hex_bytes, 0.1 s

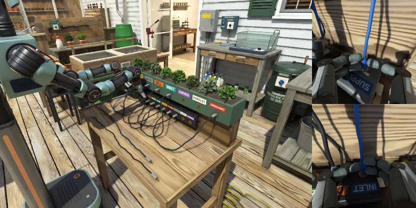R -120 581 1180, 14 96 24, -68 -9 73, 5, tips 0 -14 130, 12 6 131, -12 10 130. L -213 575 1290, 48 85 -21, -56 48 68, 10, tips 0 15 129, 12 -12 130, -12 -13 130. Base. Camera 629, -1 47 89, 100 3 0

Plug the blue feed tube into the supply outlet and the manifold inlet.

7F5809805800800800FFF800800800800800800800800800800800800800800800C8780080080080080E80980080D807800800800
